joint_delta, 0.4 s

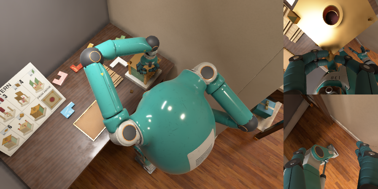R joints -52 12 -14 124 -4 -26 134, 36 -259 577, 40 -1 -91, -54 -81 -23, 126, tips 0 -75 146, 12 74 147, -12 74 147. L joints 142 22 -87 105 -62 75 -19, 289 -114 976, 1 6 -100, -59 -81 -5, 12, tips 0 16 129, 12 -13 131, -12 -13 131. Torso joints 418. Base. Camera -144 363 2012, 30 -31 -90, -68 -74 3

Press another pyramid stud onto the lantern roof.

Rt500500500i500500500m500500500 L496488494495495502496488t500488493i500513492m500513493 B500500500
